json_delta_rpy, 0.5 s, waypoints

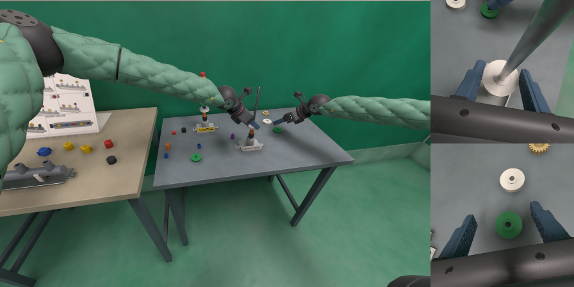R 831 -496 74, 63 33 -71, 46 -89 0, 76. L 738 -300 136, 15 -69 -71, -97 -22 1, 49. Camera 146 -21 546, 76 -13 -64, -18 -98 0

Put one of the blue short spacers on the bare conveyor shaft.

{"right": {"position": {"x": 0.2, "y": 0.2, "z": -0.4}}, "left": {"position": {"x": -0.9, "y": -1.0, "z": 1.0}, "rotation": {"roll": -0.1, "pitch": -0.3, "yaw": 0.2}, "grip": 0.55}}
